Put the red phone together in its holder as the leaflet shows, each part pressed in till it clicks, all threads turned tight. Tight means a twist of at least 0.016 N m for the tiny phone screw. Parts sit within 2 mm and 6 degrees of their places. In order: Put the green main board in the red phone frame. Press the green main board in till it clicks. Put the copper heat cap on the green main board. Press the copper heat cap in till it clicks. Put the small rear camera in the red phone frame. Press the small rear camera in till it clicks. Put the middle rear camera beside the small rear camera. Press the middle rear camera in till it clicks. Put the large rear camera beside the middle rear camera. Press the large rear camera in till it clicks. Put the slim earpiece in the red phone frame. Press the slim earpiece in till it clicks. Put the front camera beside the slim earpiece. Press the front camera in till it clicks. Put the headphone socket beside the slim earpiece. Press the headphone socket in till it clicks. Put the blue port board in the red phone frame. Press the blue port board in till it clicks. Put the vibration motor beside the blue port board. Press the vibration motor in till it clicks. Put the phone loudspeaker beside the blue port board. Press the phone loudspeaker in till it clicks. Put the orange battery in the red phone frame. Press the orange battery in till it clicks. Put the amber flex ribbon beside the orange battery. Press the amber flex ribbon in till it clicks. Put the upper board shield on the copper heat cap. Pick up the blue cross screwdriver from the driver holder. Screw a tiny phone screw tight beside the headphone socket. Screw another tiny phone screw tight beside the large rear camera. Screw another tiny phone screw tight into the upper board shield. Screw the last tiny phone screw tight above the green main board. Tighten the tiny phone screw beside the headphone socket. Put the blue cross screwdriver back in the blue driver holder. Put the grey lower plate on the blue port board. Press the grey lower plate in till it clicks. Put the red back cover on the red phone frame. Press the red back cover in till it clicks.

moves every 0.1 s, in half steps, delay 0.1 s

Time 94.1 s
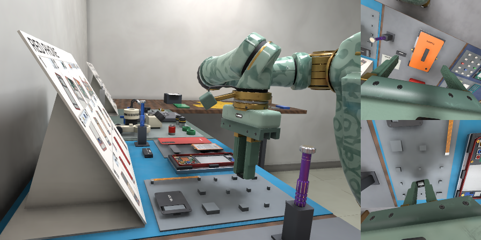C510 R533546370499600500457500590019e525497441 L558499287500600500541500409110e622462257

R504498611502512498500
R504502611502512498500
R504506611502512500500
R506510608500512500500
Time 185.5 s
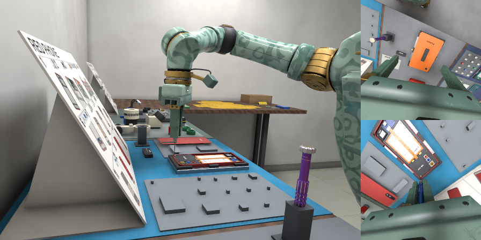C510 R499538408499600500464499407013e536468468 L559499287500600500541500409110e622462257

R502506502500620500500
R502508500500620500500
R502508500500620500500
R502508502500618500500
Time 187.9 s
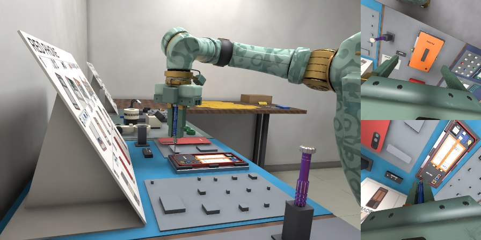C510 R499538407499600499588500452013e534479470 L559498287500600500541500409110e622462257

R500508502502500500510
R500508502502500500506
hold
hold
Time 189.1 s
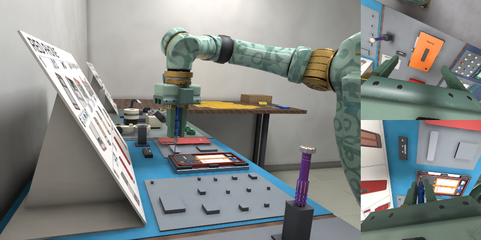C510 R499538408499600500575501566019e534476470 L559498287500600500541500409110e622462257

R502508502502380500500
R502508502500380500500
R500506502500380500500
R500506502502380500500
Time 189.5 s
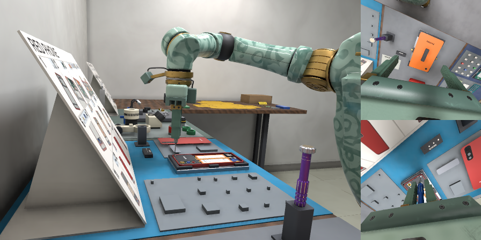C510 R499538408499600500496500600019e535474470 L559498287500600500541500409110e622462257

R500508502502380500500
R502508502500380498500e501486496
R500508502500380498500e501488496
R500506500500380500500
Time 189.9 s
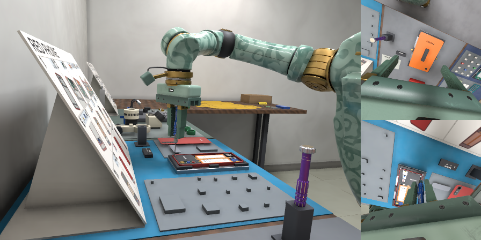C510 R499538408500600500420500561019e535472469 L559498287500600500541500409110e622462257

R500506502500380500500
R500508502500380500500
R500508502502380500500
R502506502502380500500
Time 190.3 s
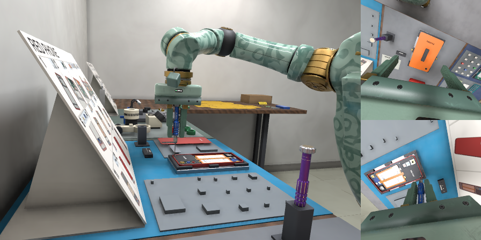C510 R499538408499600499403499477019e535470469 L559498287500600500541500409110e622462257

R500506502500380500500
R500508502500380500500e503490493
R502508502502380500500
R502506502502380500500
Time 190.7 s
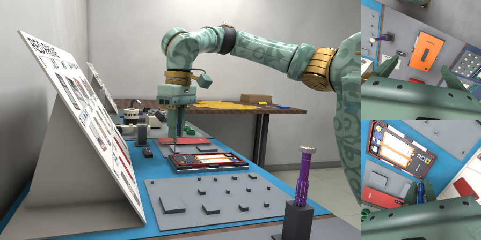C510 R499538408499600500456499410019e536468468 L559498287500600500541500409110e622462257

R500508502500406498500
R500508502500454498500
hold
hold
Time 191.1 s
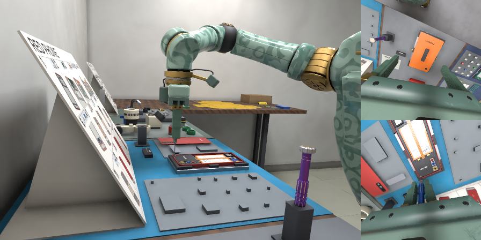C510 R499538408500600499508499400019e536467468 L559498287500600500541500409110e622462257

hold
R500506502502498500481
hold
R500506500500500500500
hold
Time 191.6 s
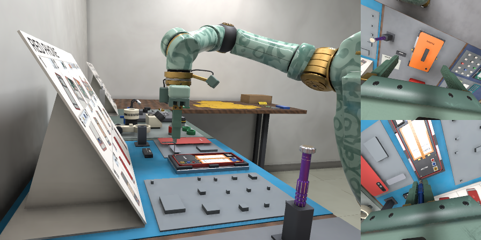C510 R499539408500600500509500400013e536467467 L559498287500600500541500409110e622462257

R500506500500526500500
R500506500500572500500
R500506502498606500500
R500508502498618500500
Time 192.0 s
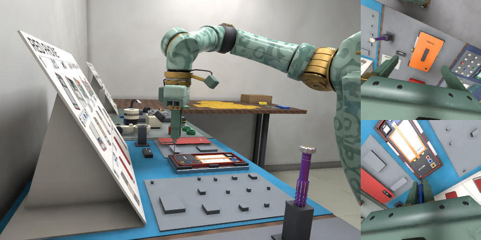C510 R499539407499600500474500403013e535468467 L559498287500600500541500409110e622462257

R500508502500620500500
R502510502500620498500e496506499
R502510502500620498500
R503510504500620500500
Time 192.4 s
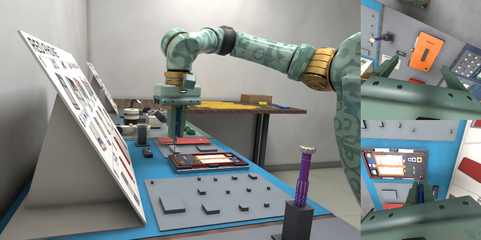C510 R499539408499600500409499459013e535469468 L559499287500600500541500409110e622462257

R503510504500620500500
R502510502500620498500
R502510502500618498500
R502510502500618498500
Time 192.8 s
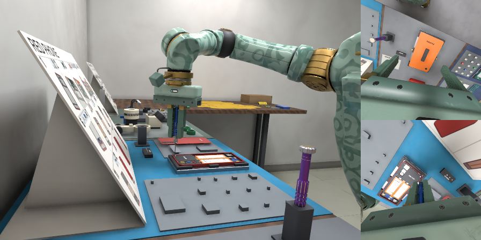C510 R499539408499600500411499545013e535471469 L559498287500600500541500409110e622462257

R504510501500620498500e498510502
R504510499500620498500e498506498
R504510499500620498500
R502510500498618498500
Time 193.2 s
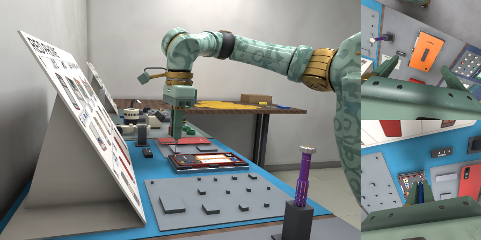C510 R499539408499600501478499598013e535473469 L559498287500600500541500409110e622462257

R502510500498618498500
R502510498498620498500
R502510498498620500500
R502510498498618500500e498512502
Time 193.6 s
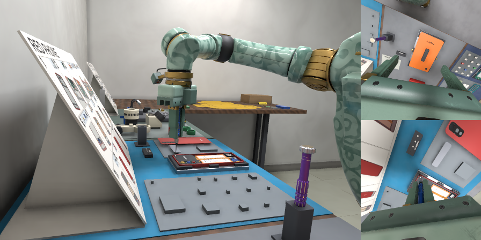C510 R500539408499600501562499579013e534475470 L559498287500600500541500409110e622462257

R499510496496618501500e498510500
R497510496496620501500
R497510496496620501500
R497510496496618503500
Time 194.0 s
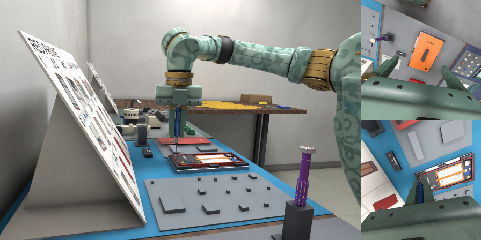C510 R500539408500600502600500502013e534477470 L559498287500600500541500409110e622462257

R495510497496592503500
R495510497496546503500
hold
hold
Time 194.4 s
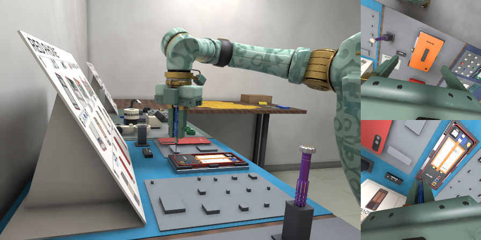C510 R500539408501600501587500451013e534479470 L559498287500600500541500409110e622462257

R495504497
R495498497496496503500
R495498497496474503500
R495496497496448503500
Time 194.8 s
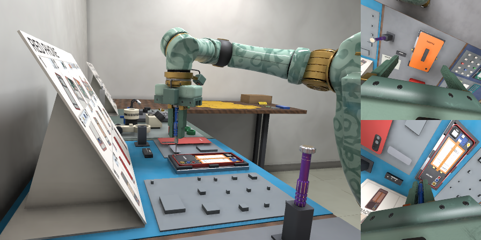C510 R500539408501600501589500454013e534479470 L559498287500600500541500409110e622462257

R495496497496422503500e505486503
R497496496496402503500
R498496498499394504500
R500498500500394502500
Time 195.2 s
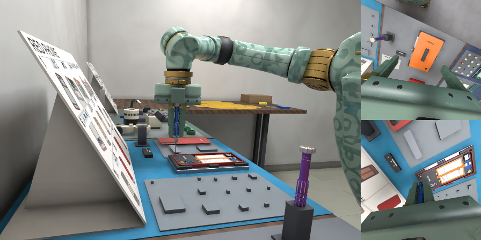C510 R499538407500600500599500514013e534477470 L559498286500600500541500409110e622462257

R500496500500396500500
R500496502500396500500
R502496502500396500500
R502498502500396500500e501484496
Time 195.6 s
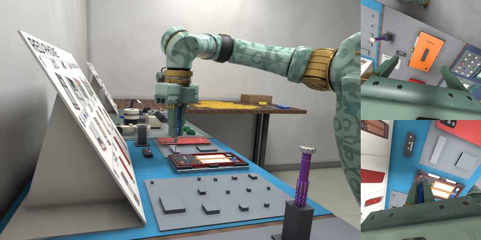C510 R499538408500600500560500580013e535475470 L559498287500600500541500409110e622462257

R502498500500396500500
R500496500500396500500
R502496502500396500500
R500496502500396500500
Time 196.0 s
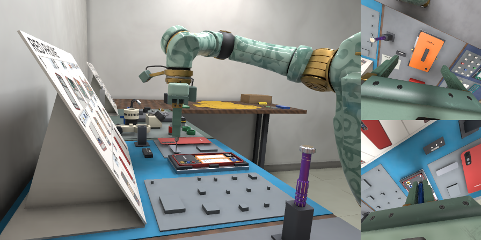C510 R499537408500600500487500599013e535473469 L559498287500600500541500409110e622462257

R500498500500396500500
R500498500500396500500
R502498500500396500500
R502496500500396500500
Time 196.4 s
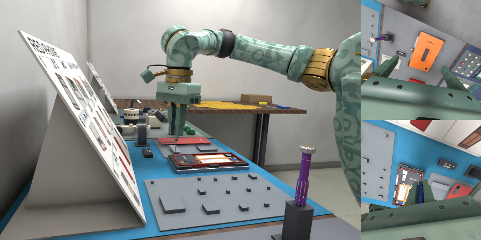C510 R499537408500600500421500561013e535471469 L558499287500600500541500409110e622462257

R500496502500396500500e502486500
R500496502500396500500
R500496500500396500500
R500498500500396500500
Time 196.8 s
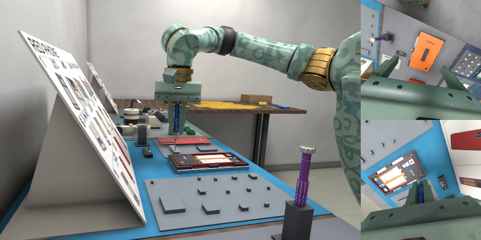C510 R499536408499600500401499488013e536469469 L559498287500600500541500409110e622462257

R500498500500396498500
R502496500500396500500
R502496500500396500500
R500496500500398500500
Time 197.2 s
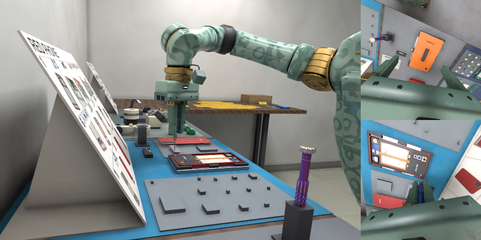C510 R499536408499600500438499422013e536468468 L558499287500600500541500409110e622462257

R500498500500414500500e503486495
R500498500500434500500
R502498500500462500500
R502498502500486500500
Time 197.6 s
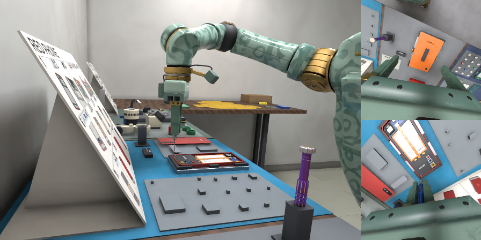C510 R499536407500600500491500400013e536466468 L558499287500600500541500409110e622462257

hold
hold
R500506500
R502512498500506500500
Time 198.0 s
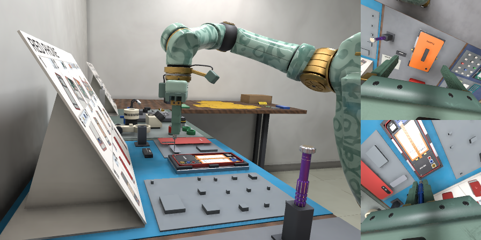C510 R499536408500600500494500400013e536466468 L558499287500600500541500409110e622462257

R502512500500536500500
R500508502500568500500
R500504502500584500500
R500500500500588500500
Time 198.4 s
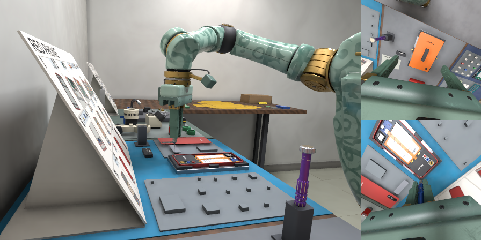C510 R499539408500600500460500408013e536468468 L558499287500600500541500409110e622462257

R502498498500588500500
R502498500500586500500
R502498500500586502500
R504500501500576500500
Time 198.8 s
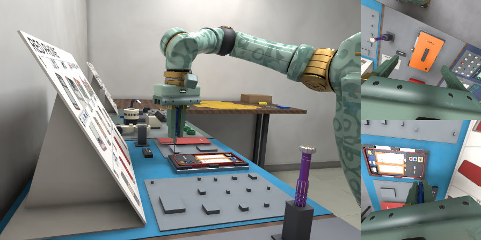C510 R499539408500600500413500451013e535469468 L558499287500600500541500409110e622462257

R504500501500512500500
R502500502500440500500
R500500502500408500500e499490496
R498500500500402500500
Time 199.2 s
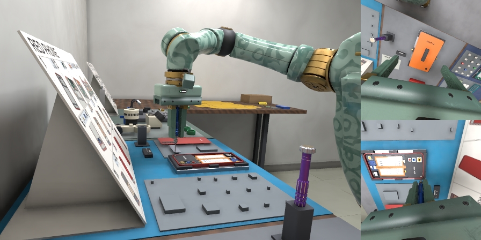C510 R500539408500600500417500445013e535470469 L559499287500600500541500409110e622462257

R498500500500402500500
R500500498500402500500
R500500498500402500500
R500500500500410500500
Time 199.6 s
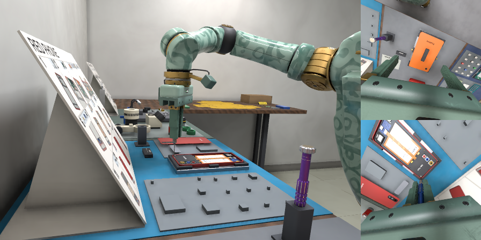C510 R499539408500600500475500403013e535468468 L559499287500600500541500409110e622462257

R502500500500444500500
R502500500500480500500
hold
hold
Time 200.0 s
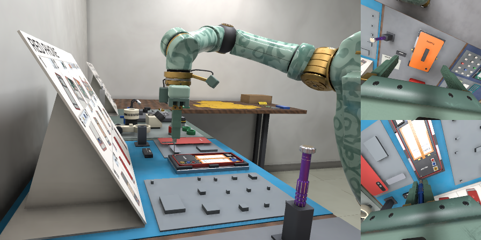C510 R499539408500600501509501400013e535468467 L558499287500600500541500409110e622462257

R502494500
R502488500
R500484500
R500484500
hold
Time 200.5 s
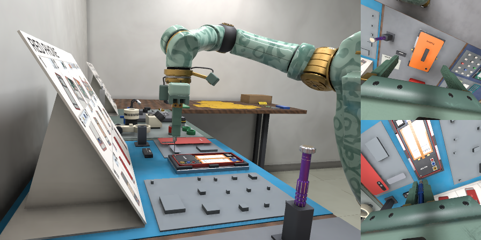C510 R499537407500600500509500400013e536467468 L559499287500600500541500409110e622462257

hold
hold
R502506502
R502514502500506500500
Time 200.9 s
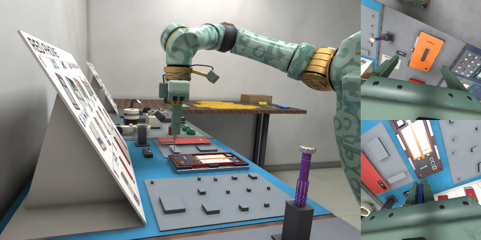C510 R499536407500600500509500400013e536467467 L558499287500600500541500409110e622462257

R500512502500540500500e500502500
R500506502500578500500
R502502502500594500500
R502500500498596502500
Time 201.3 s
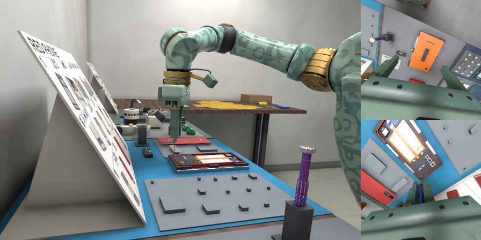C510 R499538408500600500471500404013e536468467 L558499287500600500541500409110e622462257

R502500500500598502500
R502500500500598500500
R502498500500596500500
R502498502500584500500
